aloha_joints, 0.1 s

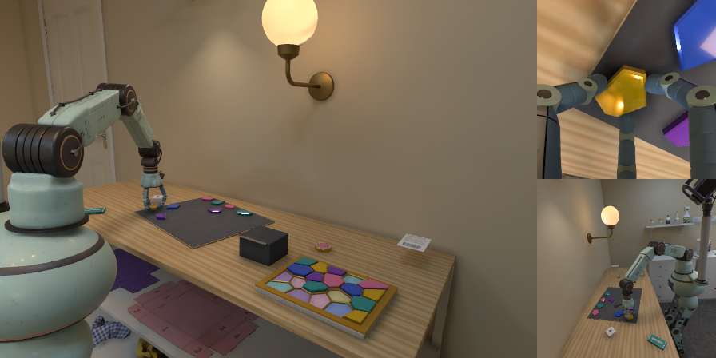R joints -35 63 65 -3 49 131, 517 371 31, -1 0 -100, -8 -100 0, 42, tips 0 -30 146, 25 14 146, -25 15 146. Torso joints 321. Base. Camera -321 -851 493, 79 57 -23, 59 -81 2
[-0.610, 1.105, 1.133, -0.046, 0.853, 2.294, 0.30, 0.000, -0.030, 0.146, 0.025, 0.014, 0.146, -0.025, 0.015, 0.146, 0.321, 0.000, 0.000, 0.000]

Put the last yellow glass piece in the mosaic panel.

[-0.601, 1.022, 1.197, -0.044, 0.870, 2.282, 0.19, 0.000, -0.023, 0.144, 0.015, 0.009, 0.143, -0.015, 0.008, 0.142, 0.321, 0.000, 0.000, 0.000]
